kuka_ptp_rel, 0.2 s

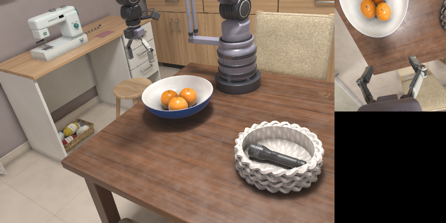R joints 12 34 84 0 61 -10, 478 -105 313, 0 0 -100, 4 100 0, 80. Camera 1157 557 678, -64 -56 -52, -58 80 -15

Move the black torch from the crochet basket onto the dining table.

PTP_REL {A1 -4.63, A2 -0.95, A3 3.46, A4 -0.02, A5 -2.46, A6 10.49}
GRIP(61.0)
